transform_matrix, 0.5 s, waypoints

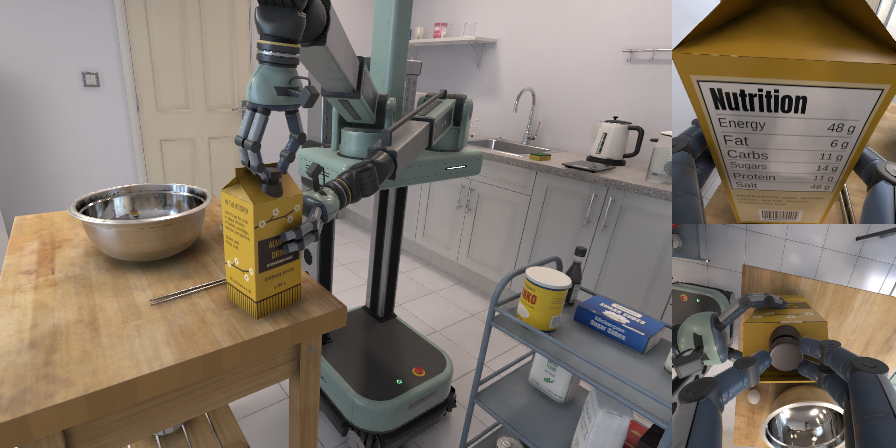R 433 -645 250, -10 -2 -99, 24 -97 0, 24, tips 0 -20 145, 12 21 146, -12 20 146. L 405 -637 129, 19 -95 -23, -98 -20 0, 88, tips 0 53 146, 12 -52 146, -12 -52 147. Camera 985 -902 386, -77 53 -36, 55 83 5
right matrix: 0.966 0.240 -0.100 0.433 0.239 -0.971 -0.023 -0.645 -0.102 -0.002 -0.995 0.250; gripper: 0.024; thumb: 0.000 -0.020 0.145; index: 0.012 0.021 0.146; middle: -0.012 0.020 0.146
left matrix: 0.044 -0.980 0.195 0.405 -0.222 -0.200 -0.954 -0.637 0.974 -0.002 -0.226 0.129; gripper: 0.088; thumb: 0.000 0.053 0.146; index: 0.012 -0.052 0.146; middle: -0.012 -0.052 0.147

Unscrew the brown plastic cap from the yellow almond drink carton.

right matrix: 0.629 0.775 -0.065 0.433 0.771 -0.632 -0.076 -0.645 -0.100 -0.002 -0.995 0.256; gripper: 0.009; thumb: 0.000 -0.005 0.139; index: 0.012 0.007 0.141; middle: -0.012 0.007 0.142
left matrix: 0.043 -0.982 0.187 0.405 -0.224 -0.191 -0.956 -0.637 0.974 -0.001 -0.228 0.127; gripper: 0.073; thumb: 0.000 0.018 0.142; index: 0.012 -0.022 0.144; middle: -0.012 -0.022 0.144
